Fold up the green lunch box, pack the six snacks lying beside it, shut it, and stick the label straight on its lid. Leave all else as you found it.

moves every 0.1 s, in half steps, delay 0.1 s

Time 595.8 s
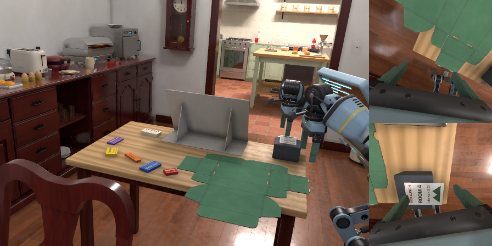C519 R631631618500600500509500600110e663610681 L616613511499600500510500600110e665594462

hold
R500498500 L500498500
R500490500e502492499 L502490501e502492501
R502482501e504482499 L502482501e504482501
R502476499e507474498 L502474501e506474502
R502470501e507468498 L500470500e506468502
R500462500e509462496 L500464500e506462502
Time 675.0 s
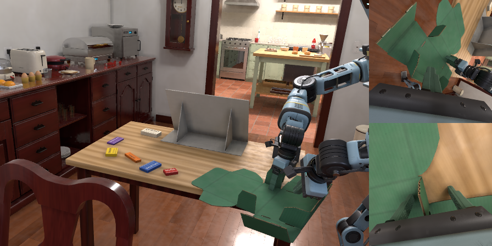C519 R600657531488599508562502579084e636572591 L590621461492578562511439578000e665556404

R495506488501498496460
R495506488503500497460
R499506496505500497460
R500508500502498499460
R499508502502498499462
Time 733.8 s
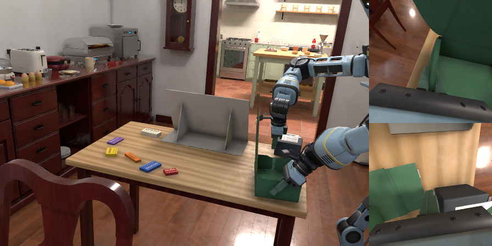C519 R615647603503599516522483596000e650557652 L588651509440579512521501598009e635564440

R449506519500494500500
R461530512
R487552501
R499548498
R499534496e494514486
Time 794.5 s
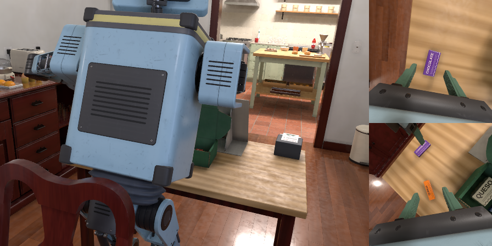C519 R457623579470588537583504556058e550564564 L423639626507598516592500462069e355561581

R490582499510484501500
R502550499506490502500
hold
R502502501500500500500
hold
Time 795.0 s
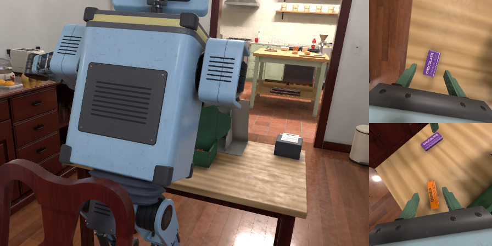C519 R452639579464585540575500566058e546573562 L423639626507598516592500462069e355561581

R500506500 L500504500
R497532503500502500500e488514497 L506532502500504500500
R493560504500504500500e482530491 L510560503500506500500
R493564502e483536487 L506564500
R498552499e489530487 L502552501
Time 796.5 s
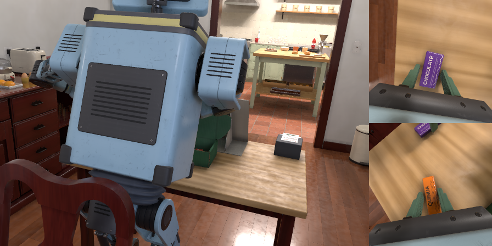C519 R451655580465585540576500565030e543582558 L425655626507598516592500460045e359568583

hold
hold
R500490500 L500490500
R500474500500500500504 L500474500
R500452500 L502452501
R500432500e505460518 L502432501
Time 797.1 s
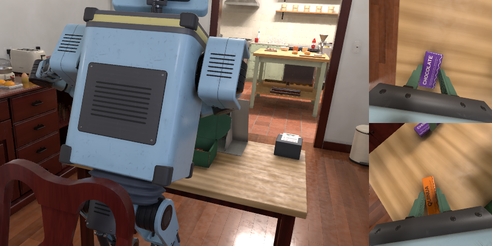C519 R451652580465585540576500565029e543581559 L424653626507598516592500460041e359567582

R500440500e503462518 L500438500
R498472499 L500470500
R498494499
L500500500
hold
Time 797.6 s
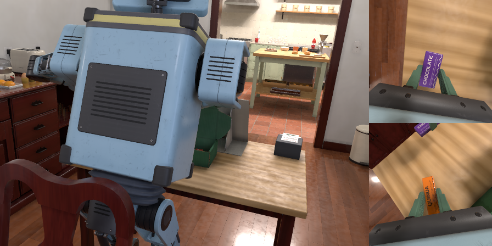C519 R451641580465585540576500565029e545574562 L425642626507598516591500460041e356563582

R500490500
R500472500
R512460503498508499500
R532460505497518497500
R560468509497528497500e535480500
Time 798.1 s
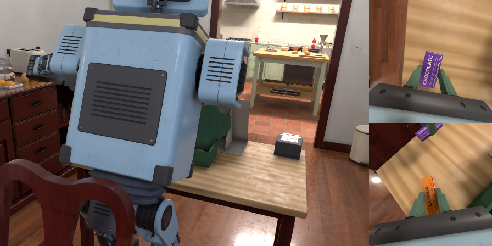C519 R452636580466585541578501563029e546572562 L425642626507598516591500460041e356563582

R587482514494536498500e557486491
R605494517494540498500e569496484
R612498517497542497500e570500480
R610498516499542498500e567498475
R608500516499542498500e566498473
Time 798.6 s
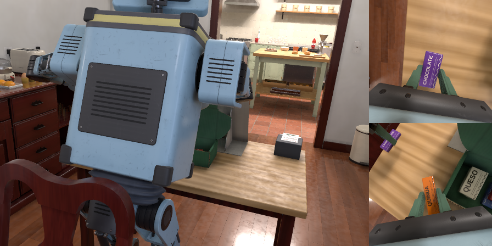C519 R476631584483587546594501534029e562569559 L425642626507598516591500460041e356563582

R610502516499544498500e563500470
R610502516502544499500e562500465
R610500516505542497500e560496463
R610500516505542497500e556496462
R599500516506538500500e552498463
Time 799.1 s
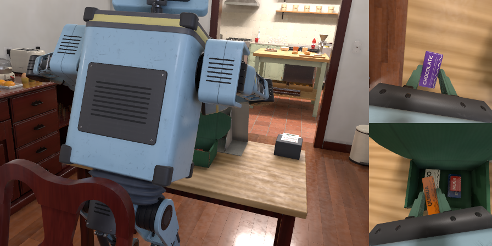C519 R506631589504587549600500493029e580569550 L425641626507598516591500460041e356563582

R584500513506532500500e542498468
R558500508504522499500
R526498505
hold
hold
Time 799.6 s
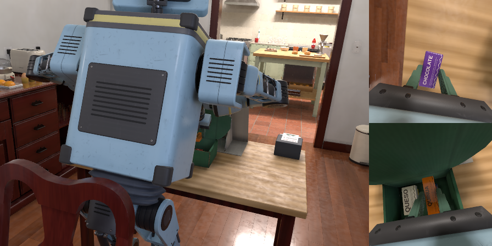C519 R525631592516585551595500469029e589568543 L425641626507598516591500460041e356563582

hold
R499532496
R498560493
R497564495e489530495
R500550500
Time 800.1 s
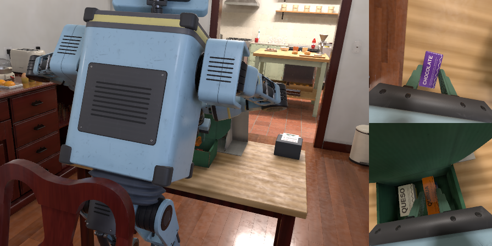C519 R525638591516585550595500469029e588572542 L425642626507598516591500460041e356563582

R500536500
R499526498
hold
L500500500
R500500500
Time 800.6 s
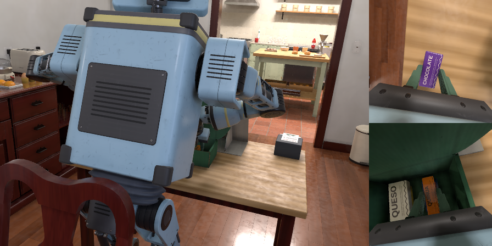C519 R525647591516585551595500469029e587577541 L425642626507598516591500460041e356563582

hold
R500500500500500500514
hold
hold
hold
R500496500
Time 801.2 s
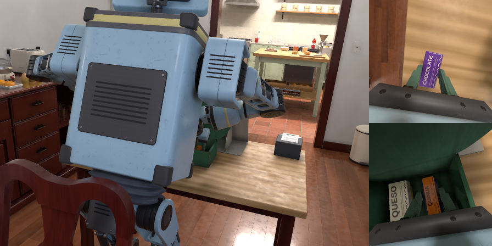C519 R525647591516585551595500469043e587577541 L425642626507598516591500460041e356563582

R500472500
R500444500e510470507
R500430500e512460510
R500432500e510462509
R500460500
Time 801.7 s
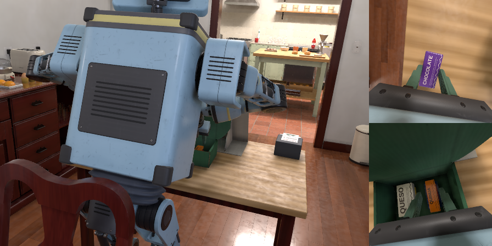C519 R525637591516585551595500469043e589571543 L425642626507598516591500460041e356563582

hold
R502500501
hold
R505500497500500500493 L502494501
R529500479502500499500 L509472496
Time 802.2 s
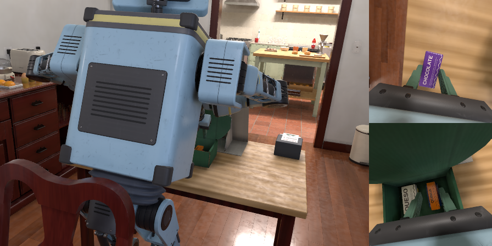C519 R525631591516585551595500469043e589568543 L425642626507598516591500460041e356563582

R555500461507500498500 L525450493500498500500
R567502453509500496500e555492439 L558452479500496500500
R562502455509500498500e550490439 L590470467
R537500473504500499500 L606486463499496502500
R513502491 L608496462e579536551
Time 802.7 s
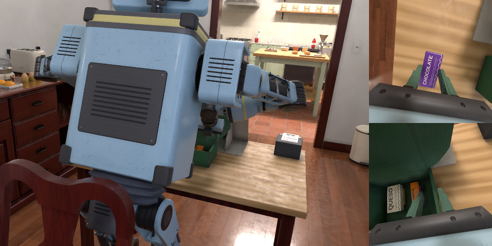C519 R540632581518581556595501469036e601567531 L440632621507598516592500462041e361564586

L606500463500496500500e584532547
L606500461
L607500460501498498500
L606500461501496498500
L606502461500496500500e607526524
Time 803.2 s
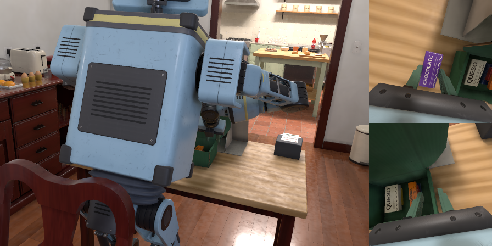C519 R540632581518581556595500469036e602567529 L469632610506598517594500465041e386574599

L606500461500496500500
L606500461
L605500461500498500500
L591500465500498500500
L572498474501498498500e574502494
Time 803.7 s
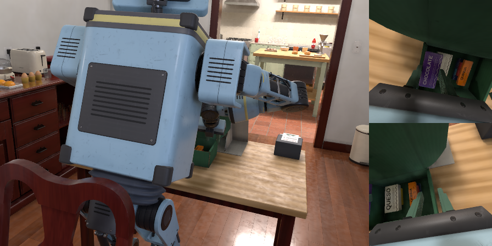C519 R540632581518581556595500469036e602567529 L499632600505599516595500468041e416581602

L539498486501498498500
hold
hold
hold
L501526502
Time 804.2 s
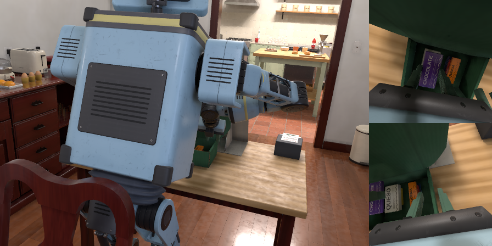C519 R540632581518581556595500469036e602567529 L506631597506598517595500469041e426582601

L503550505
R500500500 L501552504
L499542502
L498532499
L501522498
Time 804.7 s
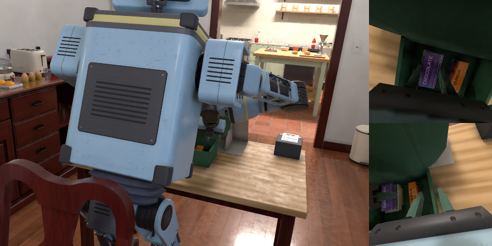C519 R540632581518581556595500469036e602567529 L506643598505598517595500469041e426586599

L500510500
L500502500
hold
hold
L500500500500500500514
L500500500500500500512
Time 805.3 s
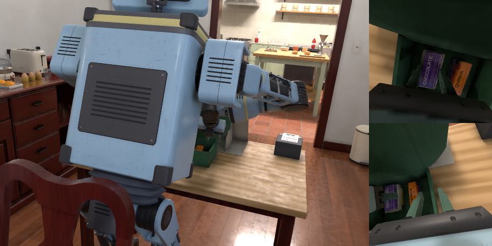C519 R540632581518581556595500469036e602566529 L506645598506598517595500469041e426587598

hold
hold
L500484500
L500456500e503478513
L500440500e503470518
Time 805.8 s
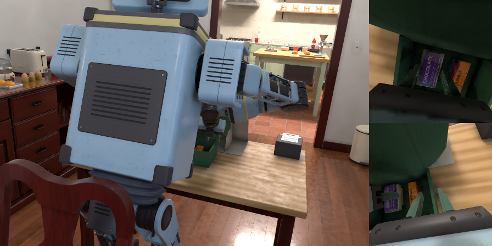C519 R540632581518581556595500469036e602567529 L506642598506598517595500469053e426587598

L500444500
L500460500
hold
L500498500
hold
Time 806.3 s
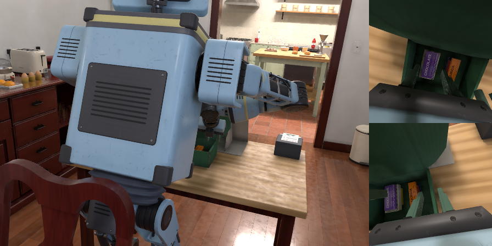C519 R540632581518581556595500469036e602567529 L506632598506598517595500469053e426582602

hold
L464500502525500493483
L429500503548500484500
L413498498555500482500
L421496499552500484500
L454498500532500488500
